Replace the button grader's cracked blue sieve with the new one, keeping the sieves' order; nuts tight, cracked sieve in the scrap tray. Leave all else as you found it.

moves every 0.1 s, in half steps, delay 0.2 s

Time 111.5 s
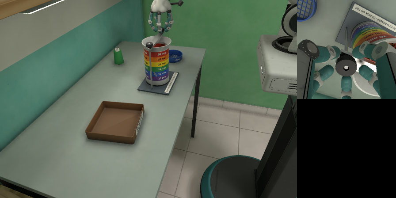C538 R517601525500600500413500451042t500471646i527491646m517524647r483524647l472491646e590497468

R503498500500604500500
R503498500499604501500
R503498500499606501500
R503498500500606500500
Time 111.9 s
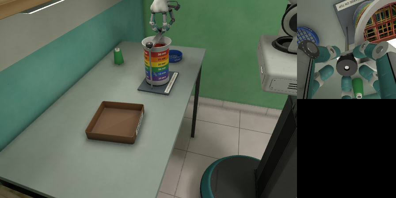C538 R517601525500600500404500528042t500471646i528491646m517524647r483524647l472491646e591497468

R501498499500606500500
R501498499500604500500
R503498500500604500500
R503498500500606500500
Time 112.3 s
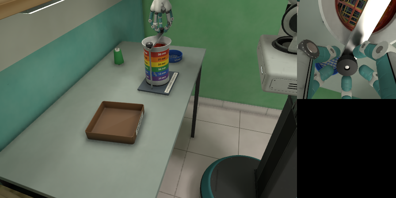C538 R517600525500600500444500583042t500471646i528491646m517524647r483524647l472491646e590497468

R503498500500606500500
R503498500500604500500
R503500500500604500500
R503500500500606500500
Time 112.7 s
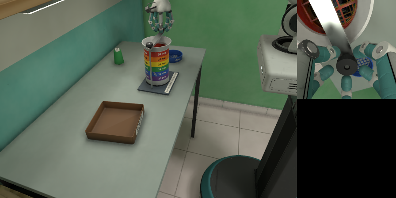C538 R517600525500600500530500595042t500471646i528491646m517524647r483524647l472491646e590497468

R501498499501606501500
R501496499501606501500
R504498498500604500500
R503498500500604500500
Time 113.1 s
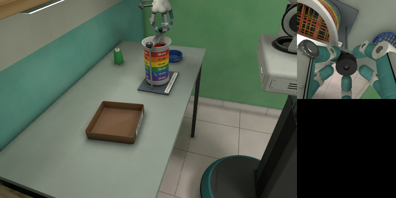C538 R516601525500600500589500545042t500471646i528491646m517524647r483524647l472491646e590497468

R503498500500606500500
R503498500500606500500
R503498500500578500500
R501498499500534500500
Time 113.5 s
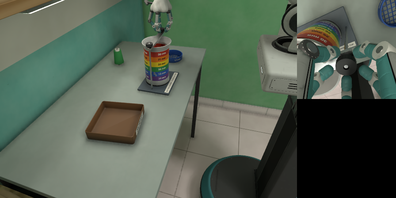C538 R517601525500600500597500478042t500471646i528491646m517524647r483524647l472491646e590497468

hold
hold
Rt500499500
Rt500503500i497501500m498497500r502497500l503501500
R503500500t500506500i495501500m497496500r503496500l507502500
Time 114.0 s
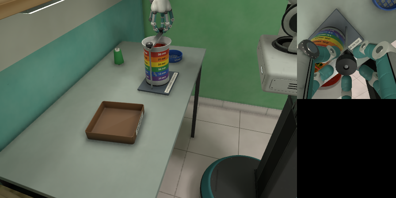C538 R517601525500600500589500454042t500471646i528491646m517524647r483524647l472491646e590497468

Rt500509500m497496500r503496500l504502500
R503498500500496500500t500504500i495501500m497496500r503496500l505502500
R503498500500494500500t500499500i495502500m497496500r503496500l505502500
R503498500500486500500t500501500i499500500m499499500r501499500l501500500
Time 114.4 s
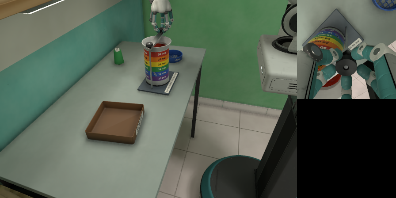C538 R516601525500600500589500455031t500477647i523492647m514519647r486520647l477493647e590497468

R503498500500450500500t500505498i496502497m497496497r503496497l504501497
R503498500500414500500t500510496i490503494m494491494r506491494l510503494
R501498499499398501500t500512494i487504492m492488492r509488492l514505492
R504496498499396501500t500511495i488504494m493489493r508489493
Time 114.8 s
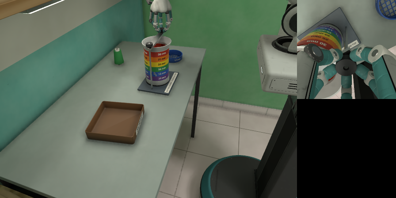C538 R517601525501600500598499480028t500477647i521493646m512517646r487517646l479493646e590497468

R504496498501394501500l512504494
R504496498501394501500r507489494
R504496498500394500500
R503496500500394500500
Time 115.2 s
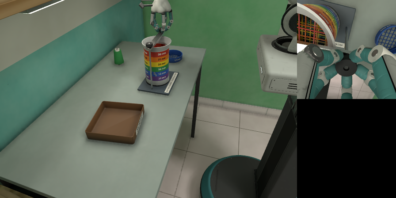C538 R516601525500600500583500556026t500478646i520494645m512517645r488517645l481493645e591497468

R503496500500394500500
R504496498500396500500
R504496498500396500500
R504496498500394500500
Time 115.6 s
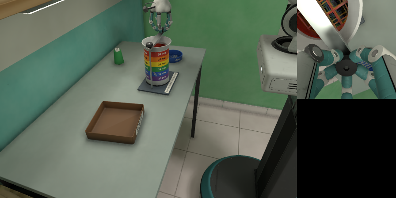C538 R516601525500600500518500598026t500478646i520494645m512517645r488517646l481493645e591497468

R504496498500394500500i488503494r506489493l511505494
R504496498500394500500
R504496498500394500500
R503496500500394500500
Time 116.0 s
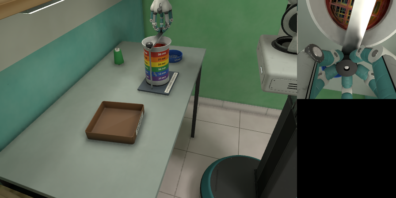C538 R516601525500600500442500582026t500479646i520494645m512517645r488517646l481494645e591497468

R503496500501394499500
R503496500500394500500
R504496498500394500500
R504496498501396501500
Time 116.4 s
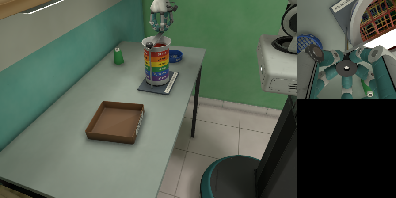C538 R516601525500600500401500515026t500479646i520494645m512517645r488518645l480494645e590497468

R503496500501396501500
R503496500500394500500
R503496500500394500500
R503496500500394500500
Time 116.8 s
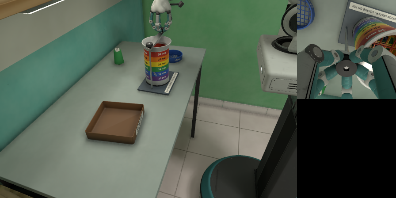C538 R516601525500600500420500440026t500479646i519494645m512517645r488518646l480494645e591497468

R504494498500394500500
R504494498500394500500t500511494i490503494r506488493l511504494
R503494500500394500500
R504492498500394500500
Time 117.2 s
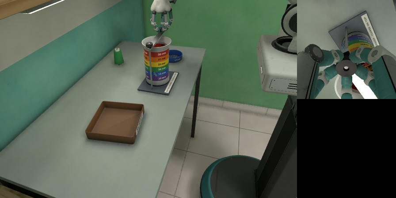C538 R516601525500600500497500400026t500479646i519494645m511517645r488517646l480494646e591497468

R503492497501396501500
R503492497501422501500
R504492498500464500500
hold
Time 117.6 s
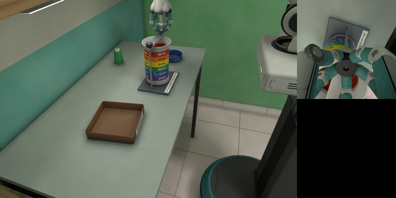C538 R516601525500600500563500423026t500478646i519494645m511517645r488517645l480494646e591497467

hold
R504498498500500500500
hold
hold
hold
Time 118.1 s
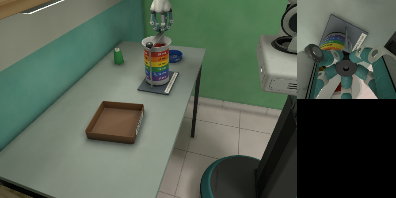C538 R517601525500600500567500426026t500478646i519494645m511517645r488517645l480494646e591497468

R503498500500500500500
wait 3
R504494498500504500500i491503496m495490495r506490495l510505495
R503492497500506500500t500505498i496501498m498495498r503495498l505502498
R503492497500508500500t500499500i500501500m500501500r499500500l500499500
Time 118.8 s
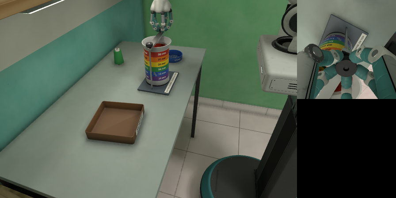C538 R516601525500600500567500426026t500479646i519494645m511517645r488517645l480494645e590497468

R503492497500518500500i500500499r499500500
R503494497500552500500i500500499m500501499r499500499l499500499
R501496499500586500500t500500499i500500499r499501499l499500499
R501496499500602500500t500499499i501500499m501502500l498500499
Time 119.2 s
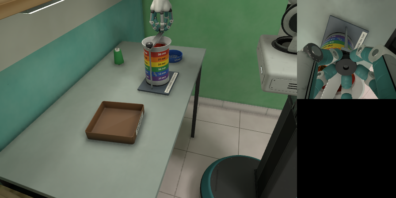C538 R517600525500600500550500413029t500476647i521493645m512518645r487518646l478493646e591497467

R503498500500604500500t500496500i504500500m503504501r497504500l496499500
R503498500500604500500i504500500m502503500r498503500
R503500500500604500500t500498500i502500500
R501498499500604500500t500499500i502499501m502502501r499501501l498499501
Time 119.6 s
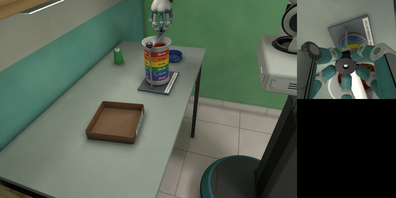C538 R517600525500600500485500401035t500474646i523493645m514521646r485521645l476493645e591497467

R501498499500604500500t500499500i502499501m502502501r499501501
R503498500500604500500m502502501r499501501
R503498500500604500500i502499501
R503498500500604500500t500499500m501501500r499501500l499499500
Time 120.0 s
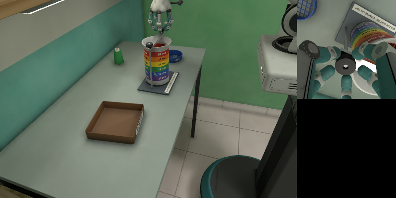C538 R516600525500600500419500441039t500472646i526492646m515523646r484522646l473492646e591497467

R503498500500604500500
R503498500500604500500m501500500
R503498500500604500500
R503498500500604500500
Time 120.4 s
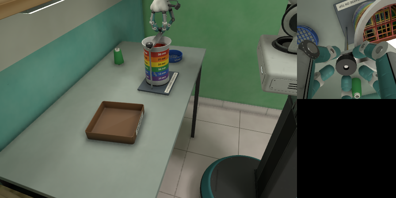C538 R517600525500600500401500516042t500471646i527491646m516524646r483523646l473491646e591497467

R503498500500604500500
R501498499501604501500
R501500499501604501500
R503498500499602501500
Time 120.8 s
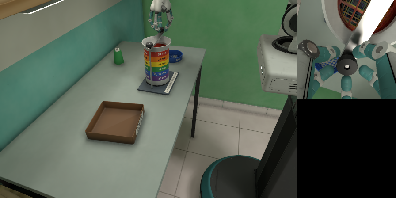C538 R516600525500600500450500586042t500471646i527491646m517523646r483523646l473491646e591497467

R503498500499602501500
R503498500500604500500
R503498500500604500500
R503498500500604500500
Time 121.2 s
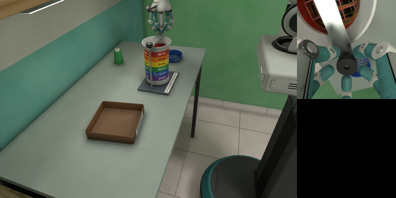C538 R516600525500600500515500599042t500471646i527491646m517523646r483523646l473491646e591497468

R503498500500604500500
R501498499500604500500
R501498499500604500500
R503498500500604500500
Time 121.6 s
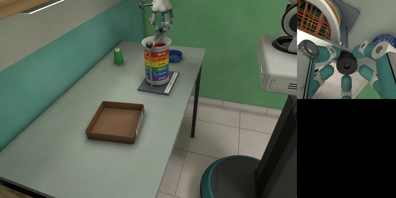C538 R517600525500600500581500559042t500471646i527491646m517523646r483523646l473491646e591497468

R503498500500604500500
R503498500500604500500
R503498500500576500500
R503498500501534501500
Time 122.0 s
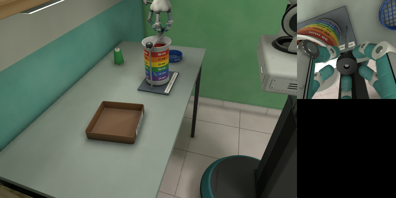C538 R516600525500600500599500484042t500471646i527491646m517523646r483523646l473491646e591497468

hold
R503498497500500500500
hold
R503500500t500503500i497501500m498498500r502498500l503501500
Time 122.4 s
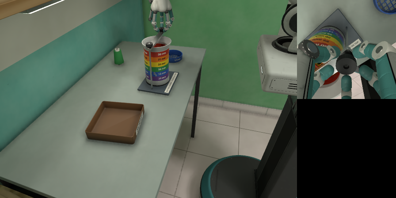C538 R517600525500600500592500460042t500471646i527491646m517523646r483523646l473491646e591496467

R503502500t500506500i496501500m496495500r504495500l504502500
R503502500500498500500t500504500i495501500m498497500
Rt500504500i495501500m498496500l504502500
R503498500500496500500t500499500i495502500m498496500r503496500l504501500
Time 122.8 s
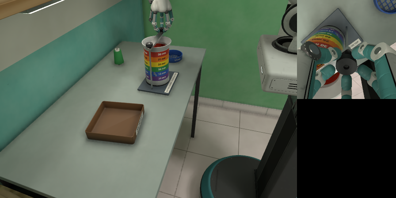C538 R517600525500600500592500461033t500475646i524492647m514520646r486520646l476492646e591497468

R503498500500492500500l504501500
R503498500500466500500t500502499i497501498m499498499r501498499l502500499
R501498499500428500500t500506498i493502496m496495497r504495497l506502497
R501498499500404500500t500508497i490503494m495493495r506493495l509503495
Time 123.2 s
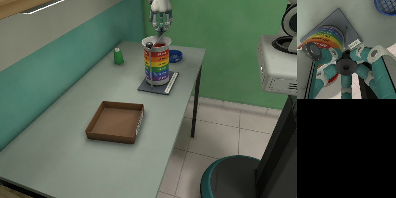C538 R517600525500600500594500467030t500475646i521493647m513518647r487517647l479493647e591497468

R501498499500396500500t500508497i488504494m494492495r506492495l510504495
R503498497500396500500t500509496i487504493m493490493r507490493l511504494
R503496497500396500500i486504493m493489493r507489493l511504494
R503496497500396500500
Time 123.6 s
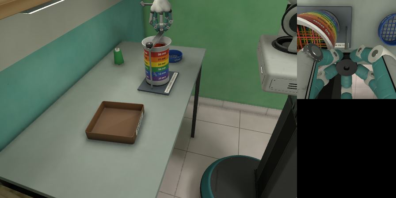C538 R517601525500600500589500545026t500478646i521494646m512517646r488516645l481493645e590497468

R503496497500396500500
R503496497500396500500i486503493
R503496497500394500500
R503496497500394500500
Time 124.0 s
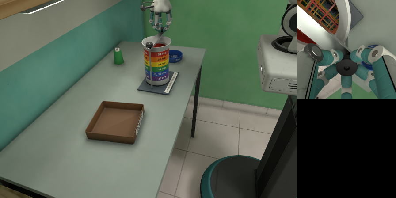C538 R517601525500600500540500592026t500478646i520494646m512517645r488516645l481494645e591497467

R503496497500396500500
R503496497500396500500
R503496497500396500500
R503496497500396500500m495488493r508490493l510505494
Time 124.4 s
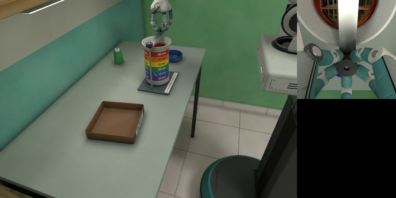C538 R516600525500600500454500589026t500478646i520494646m511518645r488516645l481494645e591497467

R504496496500396500500
R504496496500396500500
R503496497500396500500
R503496497500396500500
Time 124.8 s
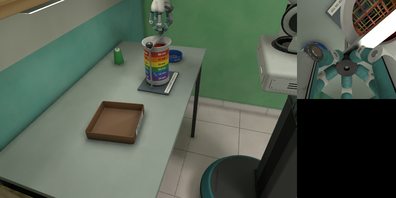C538 R516600525500600500408499539026t500478645i520494646m512517645r488517645l480494645e591497467

R503496497500396500500
R504496496500396500500
R504496496500396500500
R504496498500396500500
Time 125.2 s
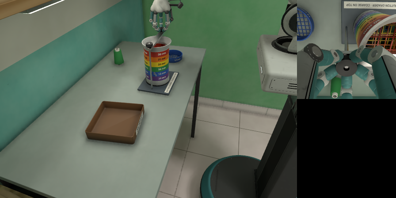C538 R516600525500600500411500453026t500478646i520494646m512517645r488517645l480494645e591497468

R504496498500396500500
R504494498500396500500
R504494498500394500500i488504493l511504494
R504494498500394500500
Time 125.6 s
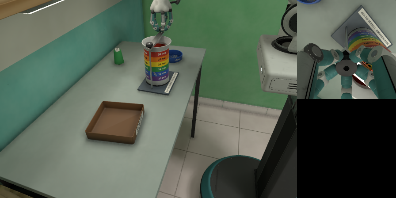C538 R516600525500600500470500404026t500478646i520494646m512517645r488517645l480494645e591497468

R504494498500396500500
R504492498500396500500
R504492498501410501500
R504494498501448501500t500509495m495489494r507490494
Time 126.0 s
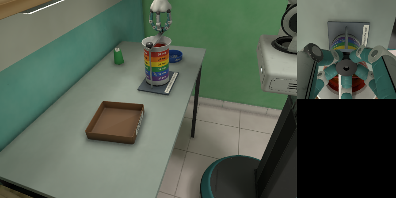C538 R516600525500600500538500408026t500478646i520494646m512517645r488517645l480494645e591497468

hold
hold
Rt500509496i488505494m495490495r506491495l509504495
R503496500t500506497i493503496m498494497r503494497l505503497
